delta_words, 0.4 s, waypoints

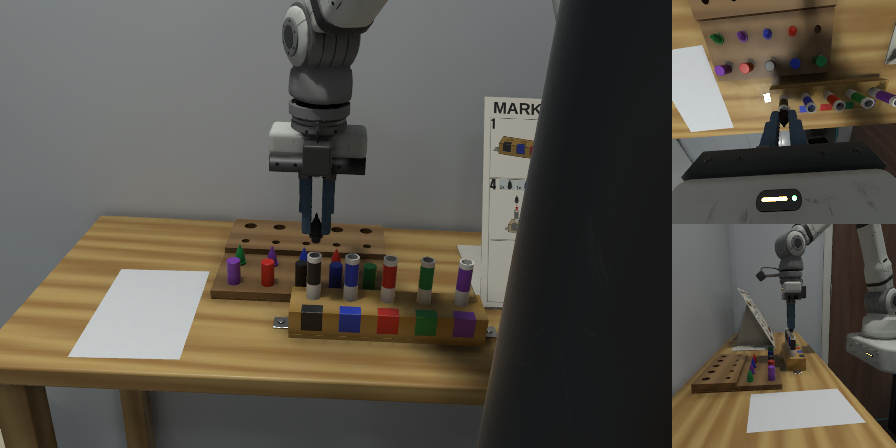R -11 320 675, 0 100 -1, 100 0 -2, 13. Base. Camera 463, 2 43 90, 100 -4 0

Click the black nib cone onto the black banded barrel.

R down 2 tipaway 0 close 12 B500500500
